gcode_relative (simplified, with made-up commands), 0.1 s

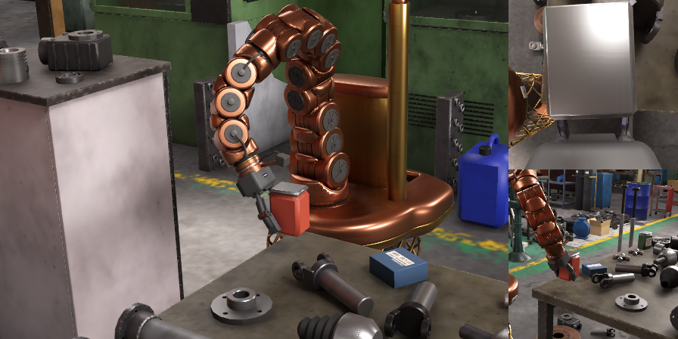R 441 154 78, -5 55 -83, 99 10 0, 60. Camera 1856 1176 824, -75 -58 -33, -60 80 -4

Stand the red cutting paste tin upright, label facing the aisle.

G91 G1 X-5.5 Y13.5 Z-10.1 A-0.2 B0.0 C-1.2 S50.1
